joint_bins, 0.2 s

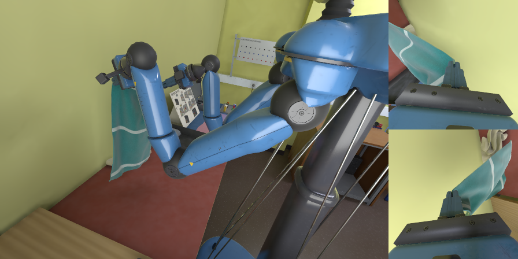R joints -19 28 141 -13 -111 -68, 554 -103 474, 84 6 -53, -53 28 -80, 3. L joints -1 39 122 27 -104 -92, 637 103 511, 73 -46 -51, 49 -16 86, 3. Torso joints 728. Base. Camera 182 674 704, 23 -86 -45, -94 -32 14

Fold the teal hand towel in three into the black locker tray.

117 135 122 88 124 111 1 120 125 132 105 130 125 0 128 128 128 128
